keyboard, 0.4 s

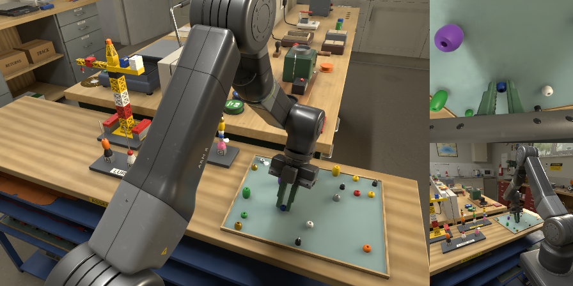R 166 599 567, -19 94 -29, 84 0 -55, 15. Base. Camera 624, -2 58 82, 100 3 0

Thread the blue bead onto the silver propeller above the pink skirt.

> a30 r33 w13 x5
